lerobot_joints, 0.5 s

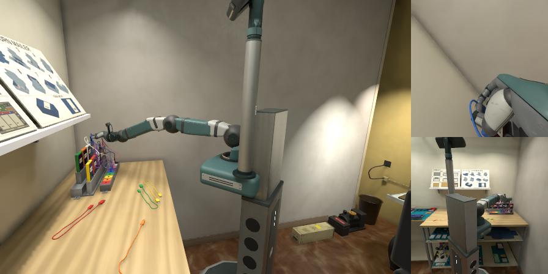R joints -12 78 34 -13 84, 946 217 224, 64 74 -18, 75 -66 -1, 0, tips 18 39 105, 20 47 106, 6 44 65. Torso joints 650. Base. Camera -320 871 501, 52 -83 -20, -84 -54 3
{"j1.pos": -11.6, "j2.pos": 78.1, "j3.pos": 34.1, "j4.pos": -13.1, "j5.pos": 84.3, "grip.pos": 0, "thumb_x.pos": 17.8, "thumb_y.pos": 38.7, "thumb_z.pos": 104.8, "index_x.pos": 20.0, "index_y.pos": 47.3, "index_z.pos": 106.0, "middle_x.pos": 6.1, "middle_y.pos": 43.8, "middle_z.pos": 64.7, "t1.pos": 650.0, "forward.pos": 0.0, "left.pos": 0.0, "turn_left.pos": 0.0}

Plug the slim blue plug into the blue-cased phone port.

{"j1.pos": -11.8, "j2.pos": 80.8, "j3.pos": 31.1, "j4.pos": -12.0, "j5.pos": 84.5, "grip.pos": 0, "thumb_x.pos": 20.4, "thumb_y.pos": 56.0, "thumb_z.pos": 94.6, "index_x.pos": 23.9, "index_y.pos": 31.6, "index_z.pos": 93.1, "middle_x.pos": 6.1, "middle_y.pos": 44.8, "middle_z.pos": 63.1, "t1.pos": 648.8, "forward.pos": 0.0, "left.pos": 0.0, "turn_left.pos": 0.0}
